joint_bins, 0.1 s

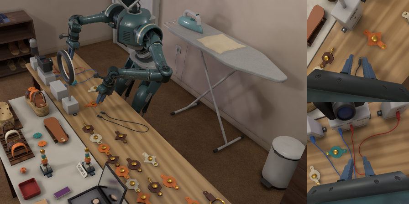R joints 69 42 -66 118 64 -100 69, 451 -157 130, 29 -1 -96, -3 -100 0, 29. L joints 41 68 -39 102 77 -74 -45, 494 357 89, 33 -21 -92, -90 -37 -24, 28. Torso joints 359. Base. Camera 1174 1758 1211, -49 -64 -59, -81 58 5

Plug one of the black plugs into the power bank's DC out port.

128 128 128 128 128 128 128 67 130 128 130 119 138 120 128 64 128 128 128 128
